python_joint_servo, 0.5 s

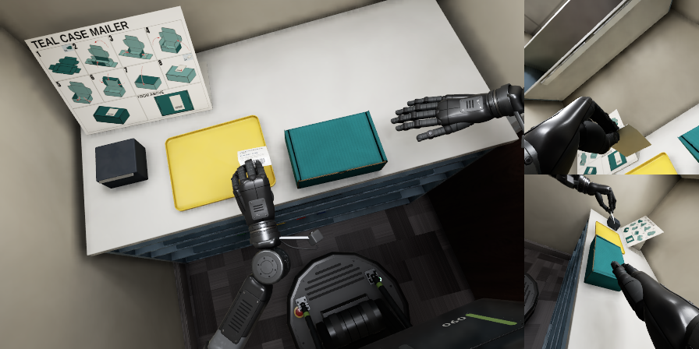R joints 13 50 -1 107 85 -81 -40, 399 -297 978, 2 12 -99, 51 85 11, 29, tips 55 104 75, 26 143 97, 5 153 102, -18 145 97, -40 123 85. L joints 7 38 -39 127 130 44 -103, 467 143 1045, 85 -12 -51, -50 7 -86, 0, tips 15 -40 124, 21 -50 125, 4 -51 125, -12 -46 120, -28 -49 110. Torso joints 377. Base. Camera 209 154 1704, 34 -2 -94, -35 -93 -10
right.servo_j([0.219, 0.867, -0.019, 1.869, 1.478, -1.410, -0.698])
right.gripper.move(0.029)
right.move_thumb(0.055, 0.104, 0.075)
right.move_index(0.026, 0.143, 0.097)
right.move_middle(0.005, 0.153, 0.102)
right.move_ring(-0.018, 0.145, 0.097)
right.move_little(-0.040, 0.123, 0.085)
left.servo_j([0.131, 0.671, -0.684, 2.217, 2.264, 0.772, -1.800])
left.gripper.move(0.000)
left.move_thumb(0.015, -0.040, 0.124)
left.move_index(0.021, -0.050, 0.125)
left.move_middle(0.004, -0.051, 0.125)
left.move_ring(-0.012, -0.046, 0.120)
left.move_little(-0.028, -0.049, 0.110)
torso.move(0.377)
base.move(0.000, 0.000, 0.000)

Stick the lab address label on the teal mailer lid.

right.servo_j([0.161, 0.751, 0.037, 1.620, 1.651, -1.362, -1.152])
right.gripper.move(0.030)
right.move_index(0.026, 0.143, 0.096)
right.move_middle(0.005, 0.152, 0.103)
right.move_ring(-0.018, 0.144, 0.097)
left.servo_j([0.224, 0.292, -0.891, 2.070, 2.104, 0.882, -1.959])
left.move_thumb(0.019, -0.057, 0.117)
left.move_index(0.021, -0.044, 0.123)
left.move_middle(0.004, -0.047, 0.123)
left.move_ring(-0.012, -0.045, 0.120)
torso.move(0.378)
